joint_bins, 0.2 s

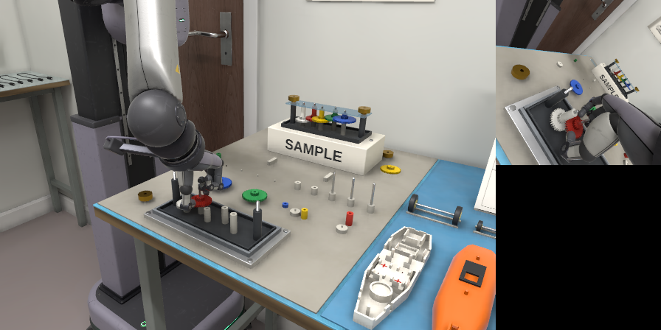R joints 111 16 -18 84 -130 64 19, 424 -247 32, -1 4 -100, -18 98 4, 18, tips 14 17 91, 14 60 92, 6 37 56, -8 35 50. Torso joints 790. Base. Camera 822 -649 342, -55 73 -40, 80 60 0

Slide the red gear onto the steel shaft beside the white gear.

128 128 128 128 128 128 128 48 128 128 128 128 128 128 128 128 128 128 128 128 128 128 128 128
